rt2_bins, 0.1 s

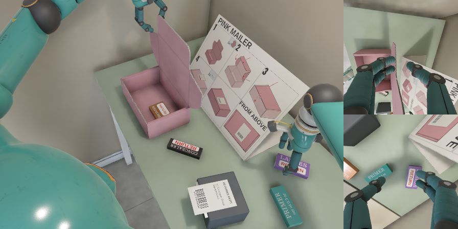R 539 -320 116, 0 1 -100, 94 34 0, 66, tips 0 -42 145, 12 41 147, -12 41 147. L 701 252 250, 20 -11 -97, 86 -45 23, 24, tips 0 21 146, 12 -20 146, -12 -20 146. Base. Camera 54 -279 763, 52 37 -77, 57 -82 -1

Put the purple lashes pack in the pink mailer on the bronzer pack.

0 142 118 126 129 127 118 122 128 128 128 128 128 128 128 128 128 128 128 128 128 128 128 206 128 128 128 128 128 128 128 128 128 128 128 128
